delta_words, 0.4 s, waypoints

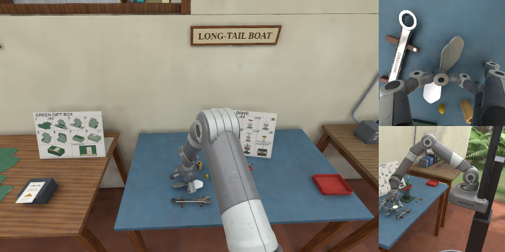R -13 907 596, -3 100 6, -41 -7 91, 25, tips 0 -27 158, 30 101 174, 0 21 160, -30 96 176. Base. Camera 927, 0 63 78, 100 0 0

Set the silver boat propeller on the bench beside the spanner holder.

R right 1 up 16 cw 1 open 15t500490500i500507496m500511499r500508496 B500500500
